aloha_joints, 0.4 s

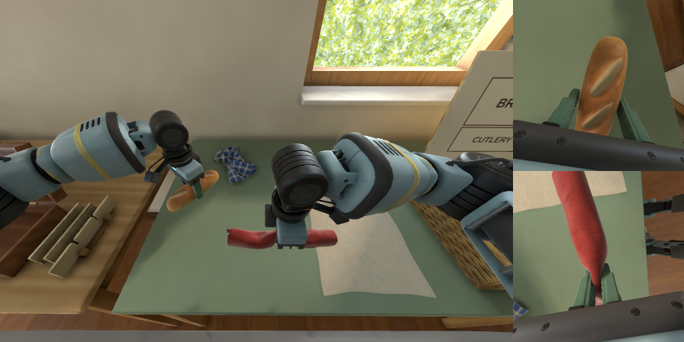R joints 106 25 -82 123 86 -98 7, 362 -61 141, 0 0 -100, -100 0 0, 10. L joints 107 39 -84 97 84 -92 17, 525 199 117, 0 1 -100, 64 77 1, 57. Torso joints 420. Base. Head 0 45. Camera 188 0 531, 71 0 -70, 0 -100 0
[1.875, 0.684, -1.467, 1.690, 1.465, -1.608, 0.304, 0.52, 1.857, 0.438, -1.432, 2.146, 1.496, -1.711, 0.123, 0.09, 0.420, 0.000, 0.000, 0.000, 0.002, 0.781]

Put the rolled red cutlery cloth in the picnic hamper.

[1.884, 0.699, -1.480, 1.778, 1.480, -1.603, 0.189, 0.51, 1.869, 0.548, -1.404, 2.224, 1.535, -1.721, 0.093, 0.07, 0.420, 0.000, 0.000, 0.000, 0.002, 0.784]
